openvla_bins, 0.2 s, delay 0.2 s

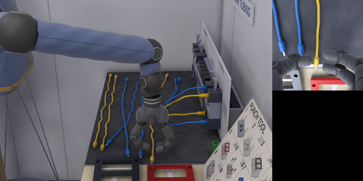R 60 210 1478, 3 93 37, 100 0 -9, 20, tips 0 -22 159, 15 20 160, -15 21 160. Base. Camera 821, -3 -92 -40

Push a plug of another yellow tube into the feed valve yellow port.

128 137 132 128 128 128 34 128 128 128 128 128 128 128 128 128 128 128 128
